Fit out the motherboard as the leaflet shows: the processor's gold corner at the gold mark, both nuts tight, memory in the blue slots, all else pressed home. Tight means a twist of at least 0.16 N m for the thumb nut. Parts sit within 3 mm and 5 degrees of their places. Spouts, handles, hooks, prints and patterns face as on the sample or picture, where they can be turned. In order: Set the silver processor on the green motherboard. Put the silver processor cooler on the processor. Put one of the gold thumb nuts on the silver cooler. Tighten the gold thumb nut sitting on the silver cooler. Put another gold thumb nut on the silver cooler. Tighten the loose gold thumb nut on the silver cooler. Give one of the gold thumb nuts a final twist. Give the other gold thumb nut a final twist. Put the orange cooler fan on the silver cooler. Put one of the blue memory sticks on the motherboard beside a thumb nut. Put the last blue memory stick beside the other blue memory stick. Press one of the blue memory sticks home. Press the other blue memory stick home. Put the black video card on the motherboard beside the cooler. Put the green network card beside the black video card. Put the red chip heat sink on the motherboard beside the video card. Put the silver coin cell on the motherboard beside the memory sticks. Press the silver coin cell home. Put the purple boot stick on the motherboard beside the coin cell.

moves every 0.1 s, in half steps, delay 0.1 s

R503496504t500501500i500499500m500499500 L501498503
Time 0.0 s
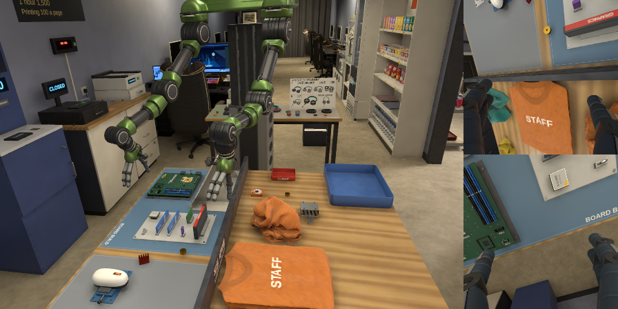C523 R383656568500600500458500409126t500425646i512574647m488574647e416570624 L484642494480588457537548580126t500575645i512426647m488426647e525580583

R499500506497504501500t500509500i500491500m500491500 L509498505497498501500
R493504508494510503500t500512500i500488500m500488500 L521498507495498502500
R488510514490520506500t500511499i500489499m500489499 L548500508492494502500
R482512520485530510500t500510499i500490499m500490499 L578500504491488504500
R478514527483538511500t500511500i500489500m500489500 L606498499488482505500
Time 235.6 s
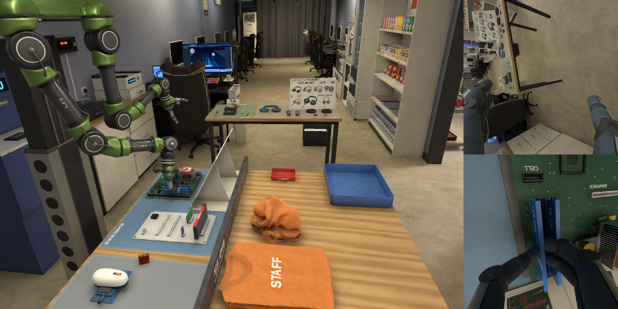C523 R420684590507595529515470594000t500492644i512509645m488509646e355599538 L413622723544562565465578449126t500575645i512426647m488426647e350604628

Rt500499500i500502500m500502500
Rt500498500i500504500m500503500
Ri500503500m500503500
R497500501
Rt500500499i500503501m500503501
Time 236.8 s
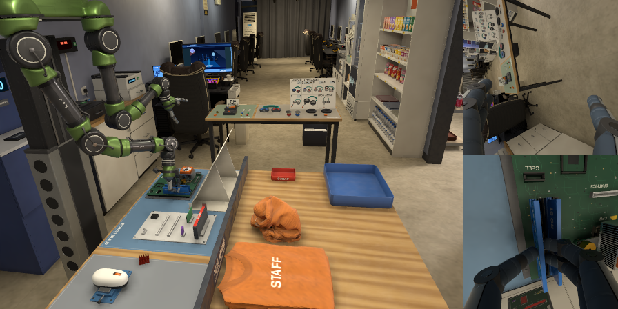C523 R420685589507595529515470594006t500488643i512511645m488511645e355599538 L413622723544562565465578449126t500575645i512426647m488426647e350604628

R499464502499512502500t500485502i500522502m500521501
R503466499498524504500t500482502i500526501m500526500
R504476497497536505500i500514500m500515499
R506486497496542507500t500493500i500502499m500502499
R505492498496546507500t500497500i500496499m500496500
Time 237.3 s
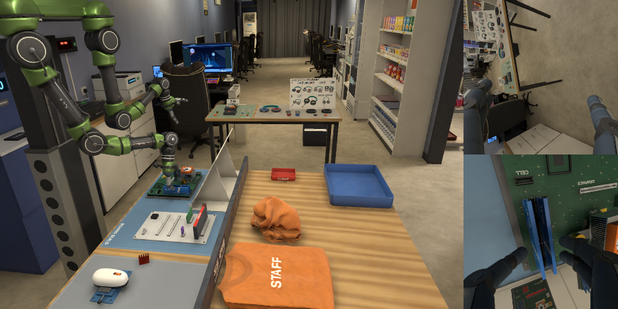C523 R421679590509596528525471592047t500472645i512535647m488535647e355599538 L413622723544562565465578448126t500575645i512426647m488426647e350604628

R505496498496548507500i500496500m500496500
R505496498496550507500m500497500
R506498497496550507500
R508496498496550507500i500499500m500499500
R506498497496550507500
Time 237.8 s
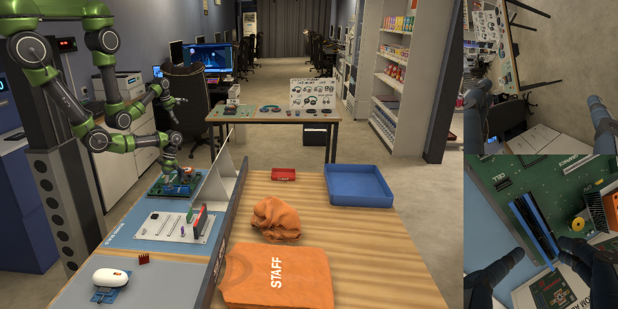C523 R422678590513597521556475579045t500469645i512531647m488531646e359598541 L413622723544562565465578448126t500575645i512426647m488426647e350604628

R505498498496550507500
R505496498496548507500
R507496499496548507500
R507496499496548507500
R507496499496550507500
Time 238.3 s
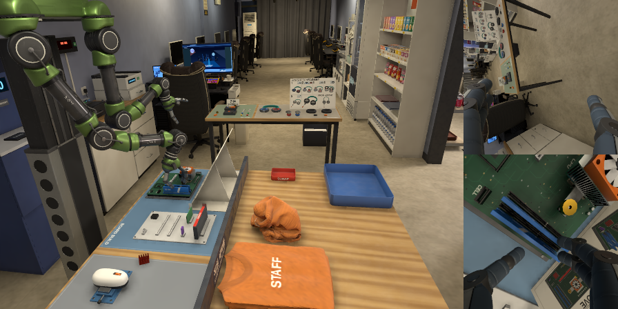C523 R424678589514598514581481556045t500469645i512531647m488531647e363596543 L413622723544562565465578449126t500575645i512426647m488426647e350604628

R505498498496550507500
R507498499496550507500
R507498499496550507500
R508498498496550507500
R506498497496548507500
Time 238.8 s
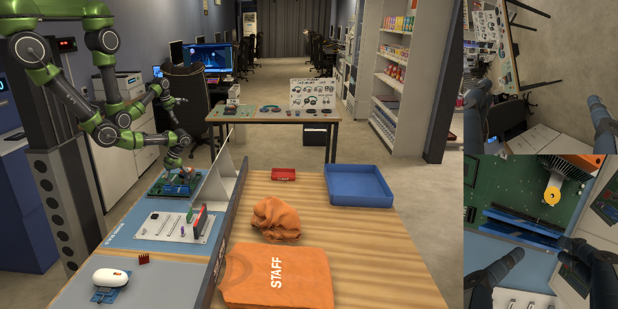C523 R426677589513599506596486525045t500469645i512531647m488531647e368593544 L413622723544562565465578449126t500575645i512426647m488426647e350604628

R508496498497548505500
R505496498497548505500
R505496498497542505500
R504498497497532505500
R501498498498520504500
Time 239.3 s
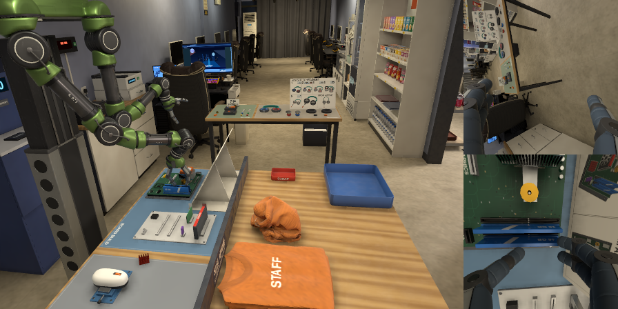C523 R428677589509600500599491492045t500469645i512531647m488531647e371592544 L413622723544562565465578449126t500575645i512426647m488426647e350604628

hold
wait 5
R499498497
hold
hold
R497506496501500498500
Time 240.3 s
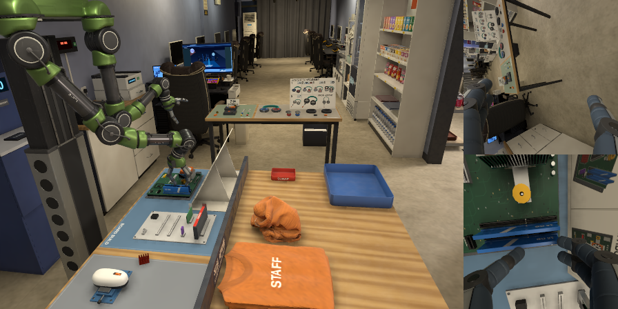C523 R428677589508600498598492484045t500469645i512531647m488531647e372592544 L413622723544562565465578448126t500575645i512426647m488426647e350604628

R496516495502500496500
R496526495
R495530497
R498528499
R497534496t500499501
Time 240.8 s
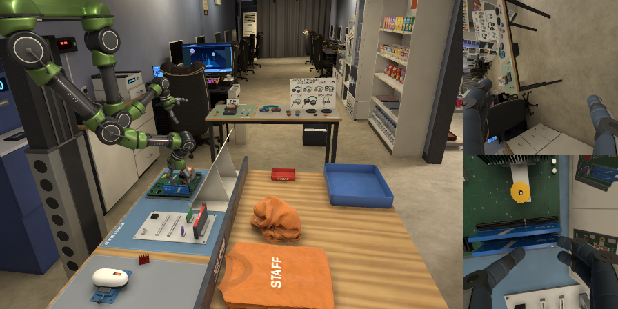C523 R428680589508600499598492484044t500470645i512531647m488531647e372591544 L412622723544562565465578449126t500575645i512426647m488426647e350604628

R499534497
R500532496t500497502
Rt500496503
Rt500495504
Rt500495504
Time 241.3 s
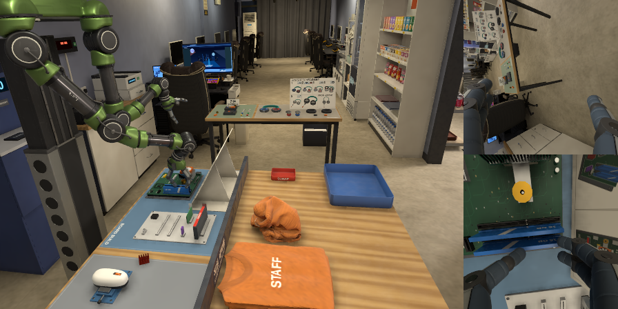C523 R428680589506600500599494484043t500471643i512531647m488531647e374589546 L412622722544562565466579449126t500575645i512426647m488426647e350604628

Rt500495504
R497526496t500495504
R497516496
R497508496t500494504
R496500495
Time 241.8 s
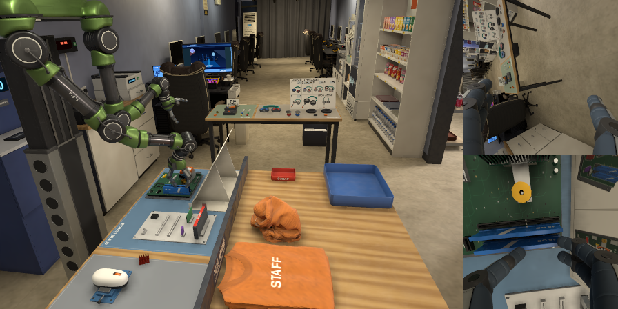C523 R428680589506600500599494484044t500470646i512531647m488531647e375590546 L412622723544562565466578449126t500575645i512426647m488426647e350604628

R495492497
R494482499
R491472484t500507499i500495500m500495500
R487466454500500496500t500510498
R482470417500500496500i500495500m500495500
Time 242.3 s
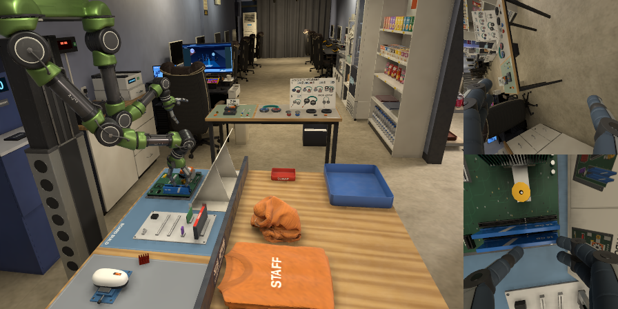C523 R428677588508600499598491484042t500470648i512529647m488528647e371593543 L413622723544562565465578448126t500575645i512426647m488426647e350605628

R479478388500500496500t500504498i500499500m500499500
R478484369500502491500t500506498i500497499m500497499
R480488363502504483500t500501499i500497500m500497500
R488488361503504479500t500499500
R499488360501504478500
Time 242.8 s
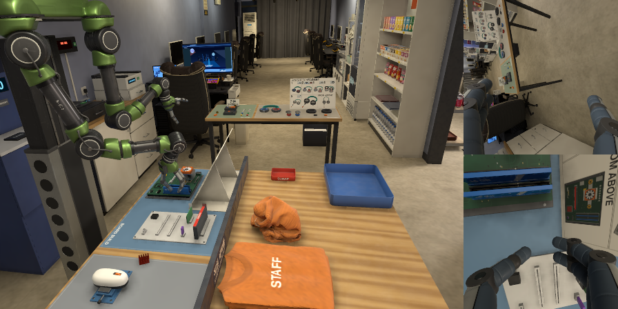C523 R425673565515599500597485482029t500478645i512524646m488524646e356600531 L413622723544562565465578449126t500575645i512426647m488426647e350604628

R522486366499502481500
R543488373497502485500
R568488385495500488500
R586488397494498494500
R603488408494498499500
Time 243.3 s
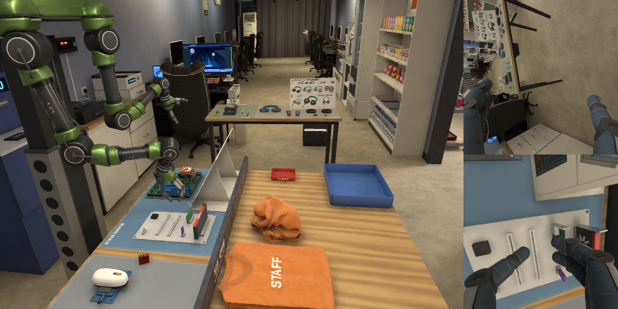C523 R430670541526597500595475481030t500476645i512523647m488523646e348603523 L412622723544562565465578449126t500575645i512426647m488426647e350604628

R610488417494498506500
R610490424495498509500
R605494430497498510500
R584502443498498508500
R553514463
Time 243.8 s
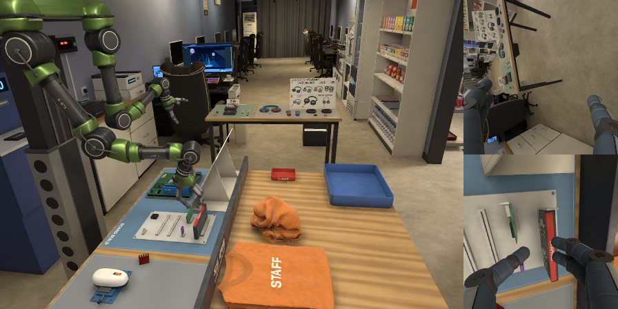C523 R454669523522598498596478484030t500476645i512523647m488523646e371596521 L413622723544562565465578449126t500575645i512426647m488426647e350604628

R523518483
R506514494
hold
hold
R498500499
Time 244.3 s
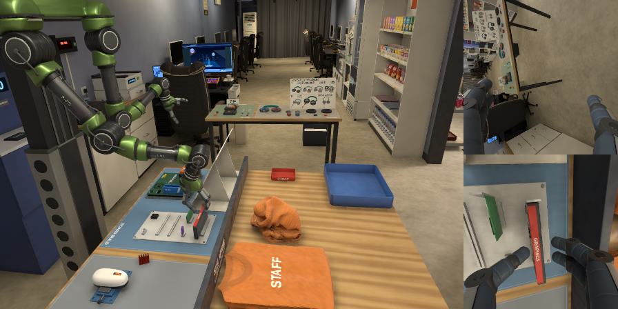C523 R459671520520598497597479484030t500476645i512523647m488523646e381590519 L413622723544562565465578449126t500575645i512426647m488426647e350604628

hold
hold
hold
R498506499
R497516501
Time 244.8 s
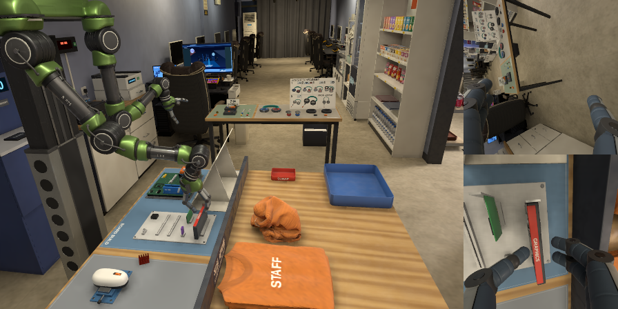C523 R459672520521598497597479484030t500476645i512523647m488523646e381590519 L413622723544562565465578449126t500575645i512426647m488426647e350604628

R497526501501500498500
R497534501
R497534501
R498528499
R498518499
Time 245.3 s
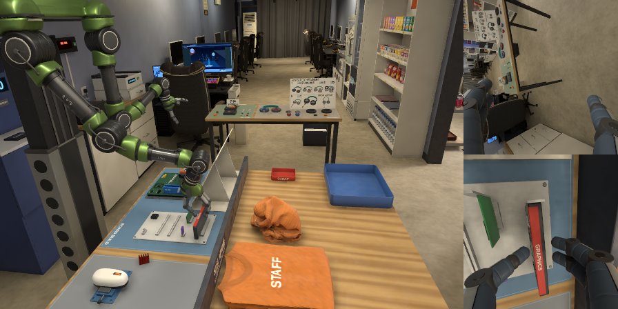C523 R459677520521598497596479484030t500476645i512523647m488523646e383589519 L413622723544562565465578449126t500575645i512426647m488426647e350604628

R498508499
hold
Rt500504500i500496500m500496500
Ri500495500
Rt500505500i500495500m500495500
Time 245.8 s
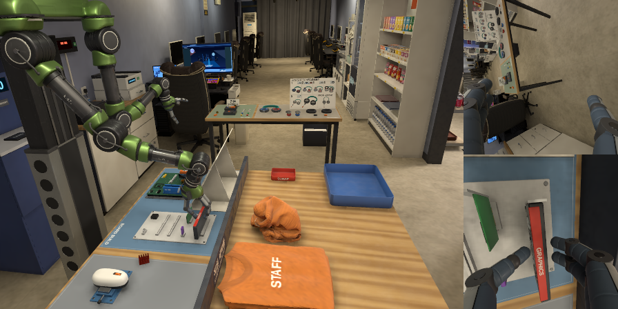C523 R459679520521598497596479484026t500478645i512521647m488521646e384588519 L413622723544562565465578449126t500575645i512426647m488426647e350604628

Rt500505500i500495500m500495500
Rt500505500i500495500m500495500
Rt500505500i500495500m500495500
Rt500499500i500494500m500495500
Rt500508497i500493498m500494498
Rt500525487i500481491m500482492
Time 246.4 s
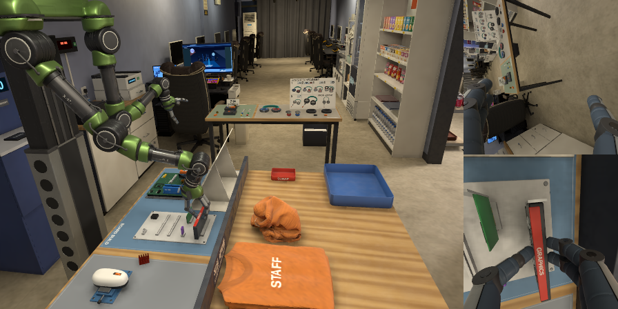C523 R459679520521598497596479484015t500482646i512514647m488514647e384588519 L413622723544562565465578449126t500575645i512426647m488426647e350604628

Rt500538475i500471483m500472484
Rt500539472i500469481m500470482
Rt500539473i500467481m500468482
Rt500539473i500466480m500467481
hold
Rm500467480
hold
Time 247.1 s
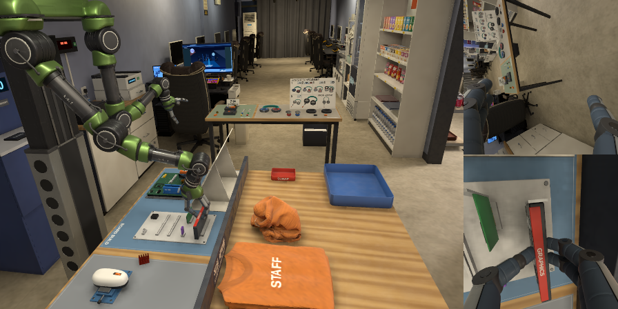C523 R459679520521598497596479484010t500486644i512513646m488513646e384588519 L413622723544562565465578449126t500575645i512426647m488426647e350604628

hold
R498484499
R498470499
R496442498
R498420499499500497500
R496408500501502487500
R494408499500502475500
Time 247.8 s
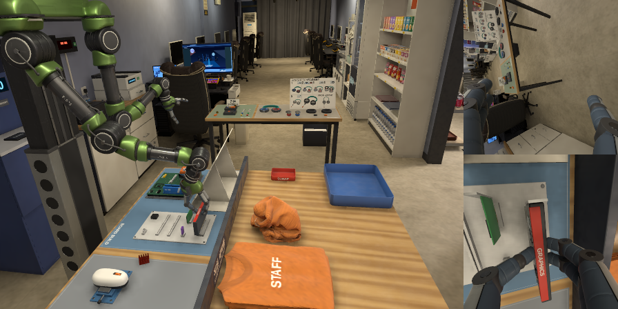C523 R459672520521598497596478484010t500486644i512513646m488513646e381590519 L413622723544562565465578449126t500575645i512426647m488426647e350604628

R491404500500504463500
R490398501501506457500
R485386510504510456500
R479380522508514456500
R464388544513520464500
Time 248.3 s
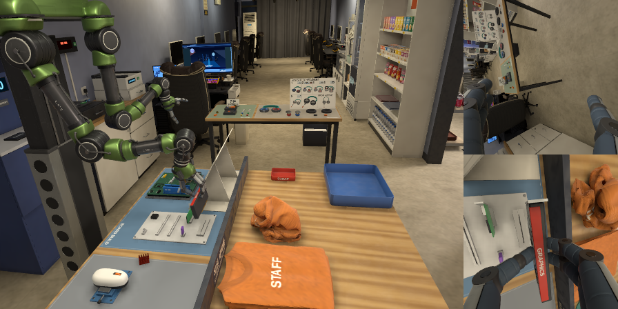C523 R459652521543590497588457481010t500486644i512513646m488513646e364599519 L413622723544562565465578449126t500575645i512426647m488426647e350604628

R453404565519526474500
R441430586523532487500
R434454599528534499500
R429476607528534511500
R427490613526532519500
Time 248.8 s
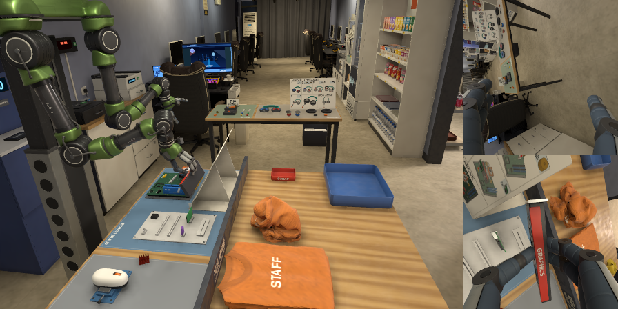C523 R450635534557582498575447460010t500486644i512513646m488513646e349603521 L413622723544562565465578449126t500575645i512426647m488426647e350604628

R426504614520528527500
R427518613512522532500t500538474i500466479m500466480
R437542598502514533500
R448564581494508536500
R464582558488500534500
